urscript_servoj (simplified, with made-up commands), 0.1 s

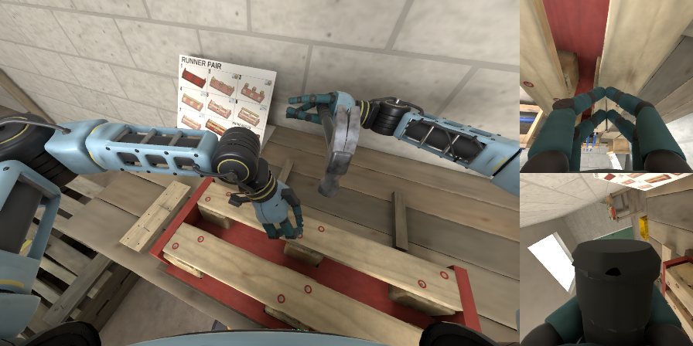R joints 88 56 -97 88 10 45 -85, 567 -94 259, 22 98 3, -31 10 -95, 0, tips 18 24 126, 19 34 141, -19 11 140, -19 -10 139. L joints 92 28 -91 123 -83 60 80, 304 -70 120, -12 -47 -88, 97 -23 -1, 0, tips 19 5 131, 19 -8 131, -19 -7 131, -19 8 131. Torso joints 634. Base. Head 0 50. Camera 131 -2 517, 63 0 -77, 0 -100 0
right: servoj([1.5400, 0.9723, -1.6960, 1.5438, 0.1778, 0.7935, -1.4913])
right: rq_move(255)
right: set_thumb([0.018, 0.024, 0.126])
right: set_index([0.019, 0.034, 0.141])
right: set_middle([-0.019, 0.011, 0.140])
right: set_ring([-0.019, -0.010, 0.139])
left: servoj([1.6121, 0.4886, -1.5913, 2.1446, -1.4468, 1.0547, 1.3949])
left: rq_move(255)
left: set_thumb([0.019, 0.005, 0.131])
left: set_index([0.019, -0.008, 0.131])
left: set_middle([-0.019, -0.007, 0.131])
left: set_ring([-0.019, 0.008, 0.131])
set_torso([0.634])
set_base([0.000, 0.000, 0.0000])
set_head([0.0016, 0.8801])

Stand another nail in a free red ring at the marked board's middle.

right: servoj([1.5612, 0.9735, -1.7138, 1.5485, 0.1700, 0.7885, -1.4399])
right: set_thumb([0.019, 0.056, 0.089])
right: set_index([0.018, -0.026, 0.123])
right: set_middle([-0.020, 0.001, 0.137])
left: servoj([1.6061, 0.4817, -1.5985, 2.1489, -1.4660, 1.0401, 1.4083])
left: set_thumb([0.019, 0.004, 0.130])
left: set_index([0.019, -0.006, 0.130])
left: set_middle([-0.019, -0.004, 0.130])
left: set_ring([-0.019, 0.004, 0.130])
set_head([0.0004, 0.8805])
